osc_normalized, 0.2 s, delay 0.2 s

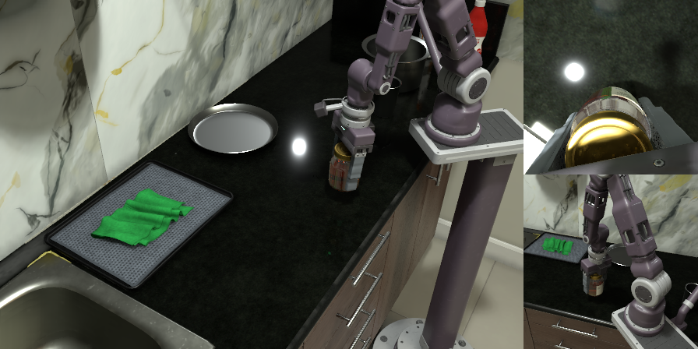R 380 29 63, 8 1 -100, 11 -99 0, 68. Camera 789 1023 883, -17 -77 -61, -98 21 0

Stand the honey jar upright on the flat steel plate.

[0.017, -0.025, -0.001, 0.000, 0.002, -0.014, -0.06]
